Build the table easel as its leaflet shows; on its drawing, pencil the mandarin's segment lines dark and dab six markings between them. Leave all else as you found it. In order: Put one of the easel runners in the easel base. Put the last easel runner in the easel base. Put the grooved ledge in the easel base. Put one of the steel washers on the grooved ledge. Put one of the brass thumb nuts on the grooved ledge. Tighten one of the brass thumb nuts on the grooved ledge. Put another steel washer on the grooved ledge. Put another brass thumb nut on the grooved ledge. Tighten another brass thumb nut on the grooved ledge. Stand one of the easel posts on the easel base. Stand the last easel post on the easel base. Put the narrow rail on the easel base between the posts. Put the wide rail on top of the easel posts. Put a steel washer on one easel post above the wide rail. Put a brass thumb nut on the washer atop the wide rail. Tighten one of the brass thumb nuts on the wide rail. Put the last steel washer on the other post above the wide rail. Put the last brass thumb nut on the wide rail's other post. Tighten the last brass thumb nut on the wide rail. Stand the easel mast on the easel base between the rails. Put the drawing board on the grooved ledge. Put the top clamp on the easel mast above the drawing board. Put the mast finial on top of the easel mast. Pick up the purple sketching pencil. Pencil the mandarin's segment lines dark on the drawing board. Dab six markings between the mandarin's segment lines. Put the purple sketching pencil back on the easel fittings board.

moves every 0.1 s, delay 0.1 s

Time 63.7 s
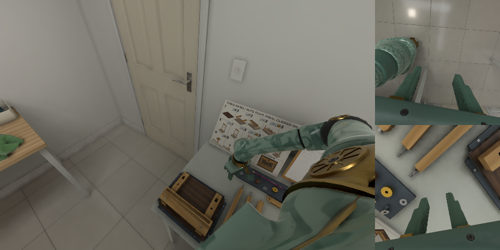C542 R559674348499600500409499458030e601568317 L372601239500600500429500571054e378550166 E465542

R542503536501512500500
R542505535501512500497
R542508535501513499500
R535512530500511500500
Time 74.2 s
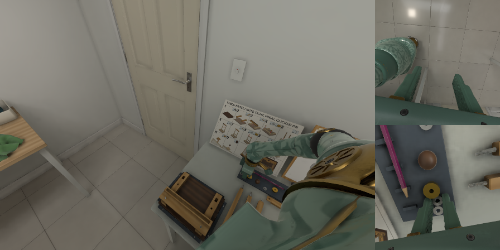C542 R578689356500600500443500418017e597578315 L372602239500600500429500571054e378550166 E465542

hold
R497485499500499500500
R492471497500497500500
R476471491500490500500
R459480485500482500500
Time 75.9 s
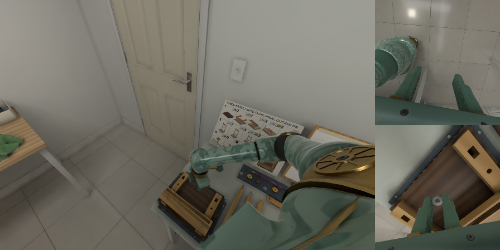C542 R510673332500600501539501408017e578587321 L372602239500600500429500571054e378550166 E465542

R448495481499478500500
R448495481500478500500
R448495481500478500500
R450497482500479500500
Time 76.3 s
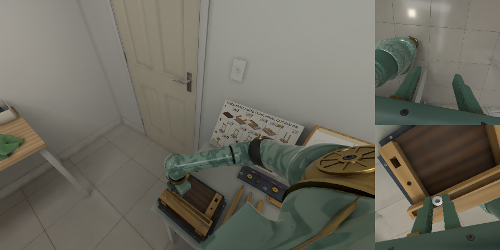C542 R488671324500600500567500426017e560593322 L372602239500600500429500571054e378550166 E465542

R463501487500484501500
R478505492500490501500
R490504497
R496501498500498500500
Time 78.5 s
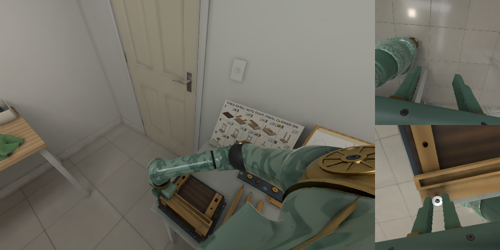C542 R475674322500600500582500442017e544596320 L372602239500600500429500571054e378550166 E465542

R501505499
R500506499
R500506500
R500505500
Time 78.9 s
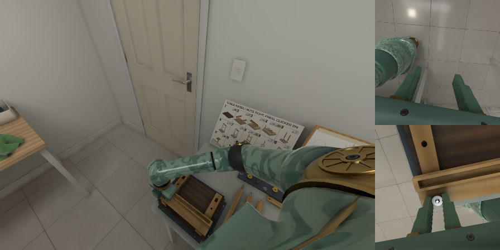C542 R475676322500600500582500442017e544597320 L372602239500600500429500571054e378550166 E465542

R501505500
R501505500
hold
R500500500
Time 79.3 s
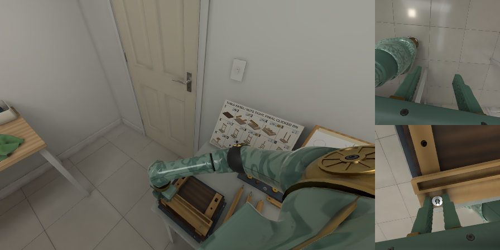C542 R475678322500600500582500442017e543597319 L372602239500600500429500571054e378550167 E465542

hold
hold
hold
hold
R501500500500500500509
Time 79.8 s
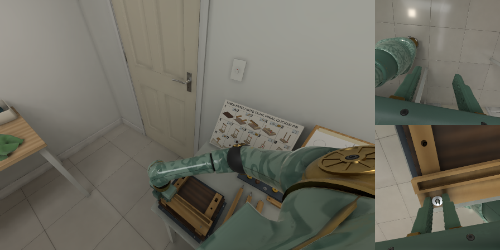C542 R475678322500600500582500442017e543597319 L372602239500600500429500571054e378550166 E465542

hold
hold
hold
R501492500
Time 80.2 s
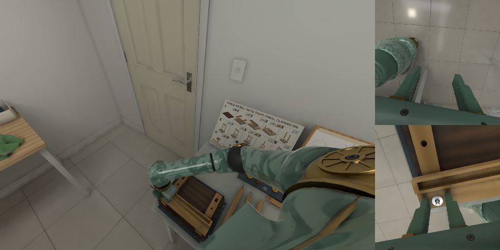C542 R475678322500600500582500442026e544597319 L372602239500600500429500571054e378550166 E465542

R503478501
R514472504500503500500
R532479510500509500500
R545490514500513500500
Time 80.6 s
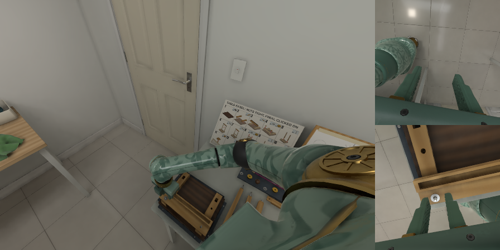C542 R480669323500600500580500440026e548595322 L372602239500600500429500571054e379550166 E465542

R551498515500514500500
R551502515500514500503
R551503515500514499500
R551503515500514499500
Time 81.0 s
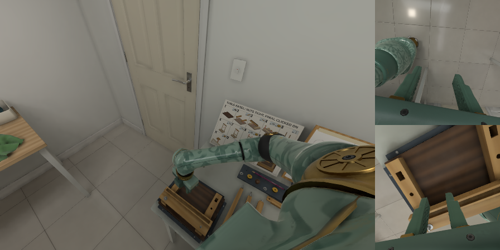C542 R500669329500600500566501425029e567590324 L372602239500600500429500571054e378550166 E465542

R551503515500514500500
R551503515500514500500
R550503515500514500500
R550503515500514500500
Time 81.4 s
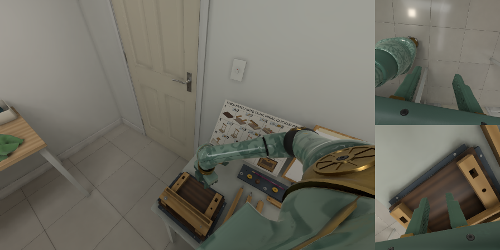C542 R522670336500600500548500412029e583583322 L372601239500600500429500571054e378550166 E465542

R551503515499513500500
R551502515499513500503
R551502515500514500500
R550503515501514500500
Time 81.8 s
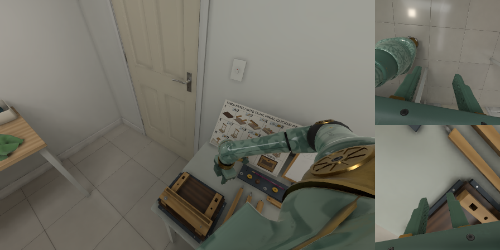C542 R543672342500600500530500405032e595574319 L372602239500600500429500571054e378550166 E465542

R550503515500514500500
R550503514500514500500
R550503514500514500500
R550504515500514499500
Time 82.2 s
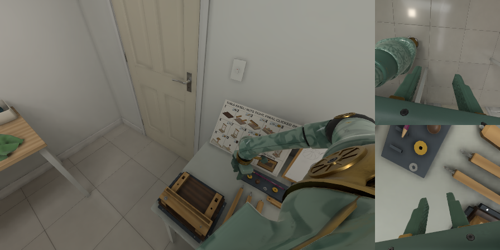C542 R565673349499600500509500400032e603566316 L372602239500600500429500571054e378550166 E465542

R550507515500514499500
R540512511500511500500
R522516506500506500500
R507515502
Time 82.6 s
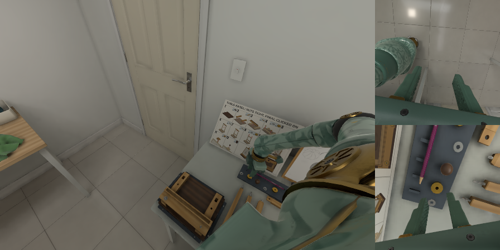C542 R583677354500600500491500400032e605564315 L372601239500600500429500571054e378550166 E465542

R501508500
R500502500
hold
hold
R500500500
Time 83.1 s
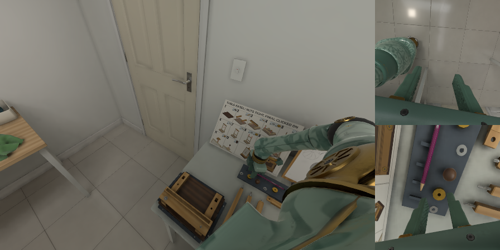C542 R584680355500600500491500400032e604568315 L372601239500600500429500571054e378550166 E465542

hold
R499504499
R499510498
R499514497
R500516498
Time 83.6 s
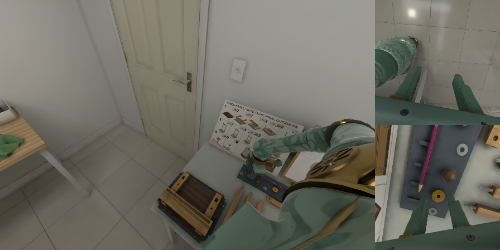C542 R583683354500600500491500400032e603570315 L372602239500600500429500571054e378550166 E465542

R500513499
hold
hold
hold
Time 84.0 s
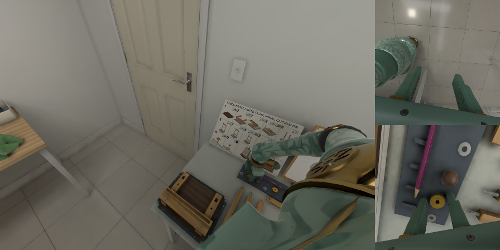C542 R583688354500600500491500400032e601574314 L372602239500600500429500571054e378550166 E465542

hold
R500500500500500500468
hold
hold
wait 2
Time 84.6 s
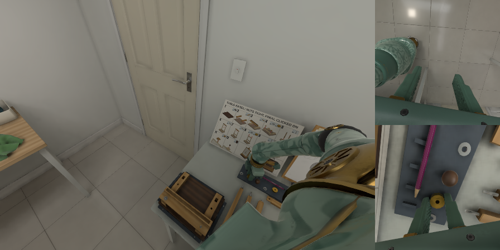C542 R583688354500600500491500400024e601574314 L372602239500600500429500571054e378550166 E465542

hold
R498485499500499500500
R494472498500496500500
R481472494500483500500
R467481490500470501500
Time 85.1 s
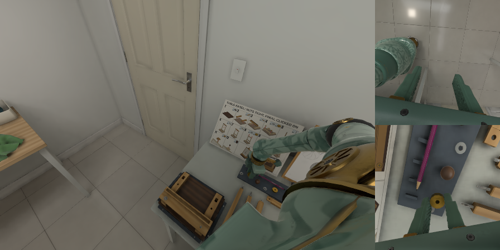C542 R581680353500600500496500400024e603569315 L372601239500600500429500571054e378550166 E465542

R460488488500464501500
R458492487499463500500
R457495486499463500500
R457496486500463500500
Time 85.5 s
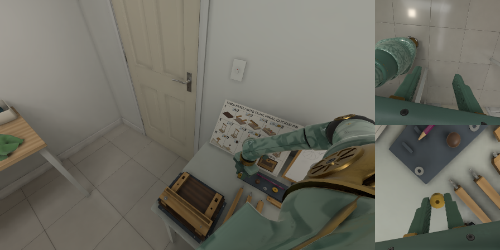C542 R564676348500600500547500412024e603567316 L372602239500600500429500571054e378550166 E465542

R458496486500463500500
R458496486500463500500
R457496487500463501500e483512508
R457496487500463501500
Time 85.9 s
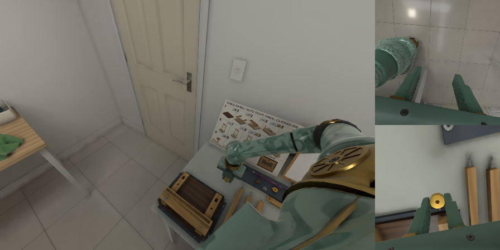C542 R546674342500600500586500450024e598572318 L372602239500600500429500571054e378550166 E465542

R458496487500463500500
R458496486500463500500
R458496486500464500500
R457496486499464500500
